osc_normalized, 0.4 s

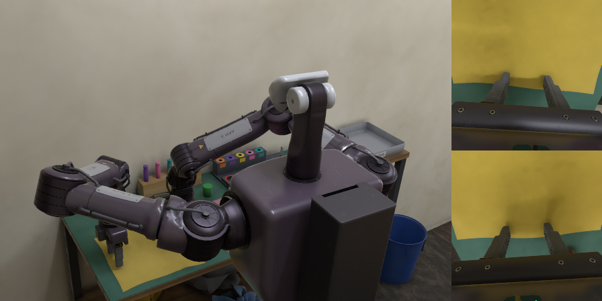R 478 91 21, 0 0 -100, 100 4 0, 54. L 470 302 21, 0 -1 -100, -100 -3 0, 54. Base. Camera -713 619 1038, 76 -43 -49, -47 -88 4

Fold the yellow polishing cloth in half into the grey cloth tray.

[-0.005, -0.006, 0.001, 0.000, 0.000, 0.000, 0.02, -0.004, -0.007, -0.001, 0.000, 0.000, 0.000, 0.02, 0.000, 0.000, 0.000]
